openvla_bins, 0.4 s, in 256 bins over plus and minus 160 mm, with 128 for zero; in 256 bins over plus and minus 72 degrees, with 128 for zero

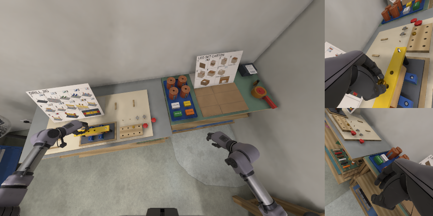R 320 221 712, 0 41 91, -57 -75 34, 22, tips 15 29 124, 22 66 126, 5 65 125, -11 40 66, -27 38 60. L -544 157 769, 0 41 91, -50 79 -35, 12, tips 15 -32 124, 22 -60 126, 5 -59 125, -12 -43 56, -28 -40 51. Base. Head 0 66. Camera 928, 0 -41 -91

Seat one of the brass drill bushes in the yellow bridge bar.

128 128 128 128 128 128 57 128 128 128 128 128 128 128 128 128 128 128 128 128 128 128 127 129 132 128 128 128 0 128 128 128 128 128 128 128 128 128 128 128 128 128 128 128 128 128 128 128 128
